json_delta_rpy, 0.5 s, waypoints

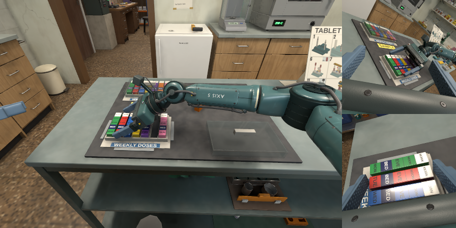R 517 103 843, 12 83 -54, 99 -14 0, 110. L 450 312 967, 62 -78 -7, -70 -60 39, 110. Base. Camera 115 -10 1185, 77 -9 -63, -12 -99 0

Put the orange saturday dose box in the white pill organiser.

{"right": {"position": {"x": 17.0, "y": -50.5, "z": 45.5}, "rotation": {"roll": 0.0, "pitch": -0.1, "yaw": -5.7}}, "base": {"forward": -0.2, "left": 0.2, "turn_left": 0.0}}
